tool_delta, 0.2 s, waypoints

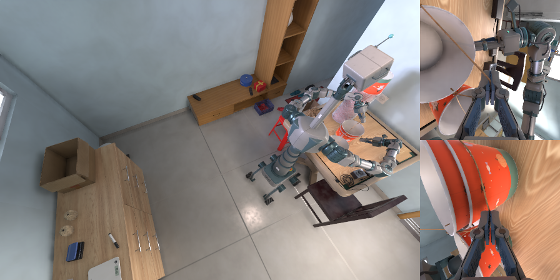R 1269 1412 796, -49 65 58, 41 76 -50, 0. L 1221 1258 891, 35 64 -68, 29 -77 -57, 0. Base. Camera 2314, -6 86 51, 100 6 0

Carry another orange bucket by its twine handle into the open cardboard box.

R500500500500500500499 L500499501502497503500 B500500500
